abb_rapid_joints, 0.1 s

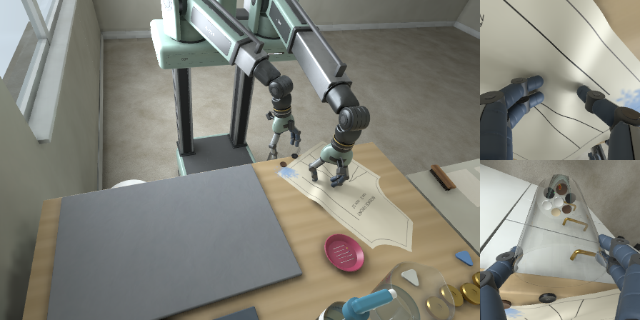R joints -29 73 54 3 -57 -85, 501 93 -23, 22 18 -96, -40 91 8, 91, tips 0 -55 146, 12 53 147, -12 53 147. L joints -3 82 232 0 -82 66, 696 138 17, 0 0 -100, -45 -89 0, 42, tips 0 31 146, 12 -29 147, -12 -28 147. Torso joints 701. Camera 1142 -363 679, -64 28 -72, 31 95 9
T_ROB_R: MoveAbsJ [-28.9,72.9,54.4,3.5,-56.6,-85.4], vmax, fine, tool0;
T_ROB_R: g_MoveTo 90.9;
T_ROB_R: Set_thumb [0.0,-55.3,145.8];
T_ROB_R: Set_index [11.5,52.7,146.7];
T_ROB_R: Set_middle [-11.5,52.7,146.6];
T_ROB_L: MoveAbsJ [-2.9,82.1,232.0,-0.1,-81.8,66.0], vmax, fine, tool0;
T_ROB_L: g_MoveTo 41.9;
T_ROB_L: Set_thumb [0.0,30.5,145.7];
T_ROB_L: Set_index [11.5,-28.7,146.6];
T_ROB_L: Set_middle [-11.5,-28.2,146.7];
Set_torso [701.5];

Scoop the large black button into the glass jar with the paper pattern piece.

T_ROB_R: MoveAbsJ [-28.9,73.1,54.1,3.5,-56.8,-85.4], vmax, fine, tool0;
T_ROB_R: g_MoveTo 76.0;
T_ROB_R: Set_thumb [0.0,-23.2,143.0];
T_ROB_R: Set_index [11.5,23.9,144.6];
T_ROB_R: Set_middle [-11.5,24.0,144.6];
T_ROB_L: MoveAbsJ [-3.5,81.8,221.4,0.0,-81.7,66.6], vmax, fine, tool0;
T_ROB_L: g_MoveTo 40.2;
T_ROB_L: Set_thumb [0.0,30.3,145.4];
T_ROB_L: Set_index [11.5,-28.8,147.3];
T_ROB_L: Set_middle [-11.5,-26.2,146.7];
